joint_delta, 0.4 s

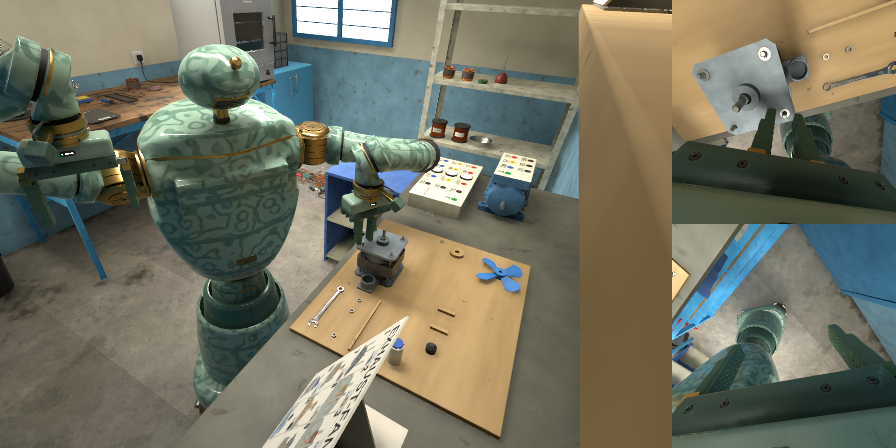R joints 154 64 -93 122 -105 148 -172, 318 -277 316, 0 0 -100, 0 -100 0, 110. L joints 95 58 -66 131 -131 134 24, 389 233 128, 0 0 -100, -1 -100 0, 22. Torso joints 238. Base. Camera 946 -193 633, -71 44 -56, 51 86 3

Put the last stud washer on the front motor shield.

R500500500500500500501500 L590579489462534551369500 B500500500
